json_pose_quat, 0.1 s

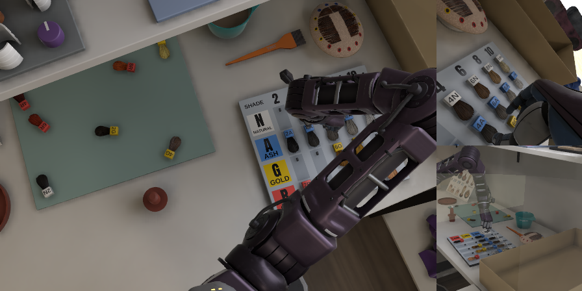R 159 -458 93, -2 21 -98, -52 -84 -18, 19, tips 12 18 104, 13 62 105, 5 37 62, -8 34 54, -18 33 50. Base. Camera 128 -84 1130, 15 -17 -97, -75 -66 0
{"arm": {"position": [0.159, -0.458, 0.093], "rotation": [0.102, -0.958, 0.265, 0.037], "gripper": 0.019, "thumb": [0.012, 0.018, 0.104], "index": [0.013, 0.062, 0.105], "middle": [0.005, 0.037, 0.062], "ring": [-0.008, 0.034, 0.054], "little": [-0.018, 0.033, 0.050]}, "base": [0.000, 0.000, 0.000]}

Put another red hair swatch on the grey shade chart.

{"arm": {"position": [0.203, -0.450, 0.094], "rotation": [0.166, -0.954, 0.248, -0.023], "thumb": [0.012, 0.017, 0.104], "index": [0.013, 0.061, 0.105], "ring": [-0.008, 0.034, 0.056], "little": [-0.018, 0.033, 0.049]}}
